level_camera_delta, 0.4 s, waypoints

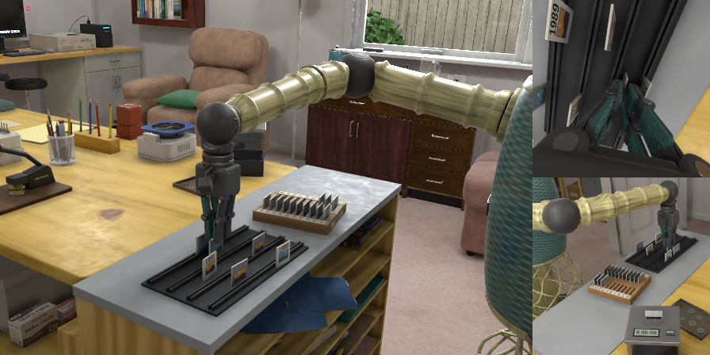R -89 482 1054, 0 100 0, -85 0 53, 10. Camera 550, 1 32 95, 100 -3 0

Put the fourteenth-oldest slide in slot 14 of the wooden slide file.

R500510501500499500500
